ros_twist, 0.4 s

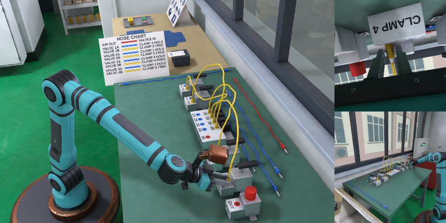R 897 -74 65, 78 44 -45, -49 87 0, 23. Base. Camera 1058 -992 1001, -32 77 -55, 94 34 -7

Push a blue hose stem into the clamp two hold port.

twist: {linear: {x: -0.068, y: -0.014, z: 0.047}, angular: {x: -0.01, y: 0.06, z: 0.01}}
gripper: {position: 0.023}
cmd_vel: {linear: {x: 0.000, y: 0.000}, angular: {z: 0.000}}
